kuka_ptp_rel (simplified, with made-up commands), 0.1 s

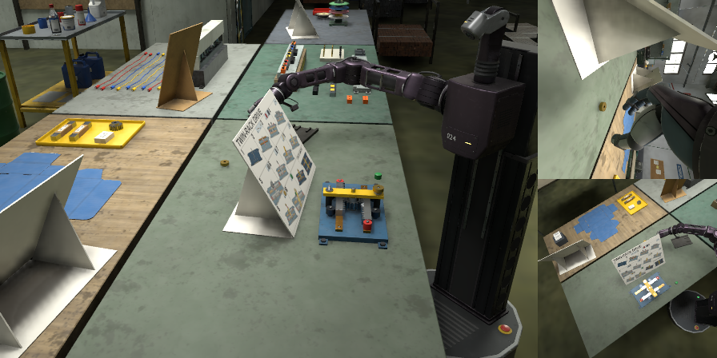R joints 114 80 -116 77 112 -29 -73, 569 -505 112, 57 -42 -70, 68 72 12, 43, tips 13 12 104, 20 67 105, 5 67 105, -8 34 55, -18 33 50. Torso joints 589. Base. Camera 1407 856 739, -49 -74 -46, -83 56 -2

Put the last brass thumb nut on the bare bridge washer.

PTP_REL {A1 -4.14, A2 -4.43, A3 2.72, A4 -5.83, A5 4.28, A6 0.07, A7 -3.80}
